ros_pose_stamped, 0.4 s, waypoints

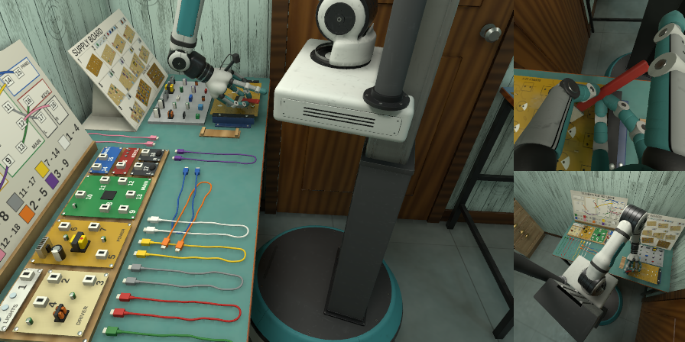R 359 -146 860, -69 -36 -62, 26 69 -68, 9, tips 0 -12 146, 100 -32 140, 7 11 145, -5 11 145, -63 -18 146. Base. Camera -31 914 1461, 24 -74 -62, -95 -32 1
pose: {position: {x: 0.3589, y: -0.1462, z: 0.8596}, orientation: {x: -0.257, y: -0.864, z: 0.302, w: 0.311}}
gripper: {position: 0.0087}
thumb: {thumb_x: 0.0000, thumb_y: -0.0124, thumb_z: 0.1456}
index: {index_x: 0.1001, index_y: -0.0323, index_z: 0.1399}
middle: {middle_x: 0.0068, middle_y: 0.0107, middle_z: 0.1454}
ring: {ring_x: -0.0049, ring_y: 0.0110, ring_z: 0.1453}
little: {little_x: -0.0626, little_y: -0.0183, little_z: 0.1461}
base: {forward: 0.0000, left: 0.0000, turn_left: 0.000}

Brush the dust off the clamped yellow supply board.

pose: {position: {x: 0.3560, y: -0.1368, z: 0.8589}, orientation: {x: -0.255, y: -0.862, z: 0.303, w: 0.316}}
gripper: {position: 0.0156}
thumb: {thumb_x: 0.0000, thumb_y: 0.0179, thumb_z: 0.1212}
index: {index_x: 0.0995, index_y: -0.0327, index_z: 0.1396}
middle: {middle_x: -0.0058, middle_y: -0.0127, middle_z: 0.1269}
ring: {ring_x: 0.0082, ring_y: -0.0126, ring_z: 0.1261}
little: {little_x: -0.0612, little_y: -0.0147, little_z: 0.1456}
base: {forward: -0.0004, left: 0.0002, turn_left: 0.000}
